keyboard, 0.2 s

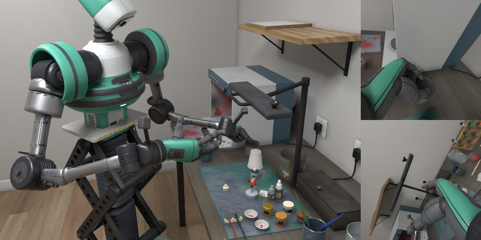R 38 342 802, 41 -16 90, 89 26 -37, 96, tips 15 -12 123, 21 106 124, 4 106 125, -13 107 122, -28 104 102. L 294 625 1299, 72 69 11, 16 -1 -99, 12, tips 19 -27 124, 17 -65 124, 6 -44 74, -10 -40 66, -21 -39 59. Camera 708, -2 37 93, 100 4 0

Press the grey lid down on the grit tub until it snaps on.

L> d3 r10 z5 thumb 0 -2 0
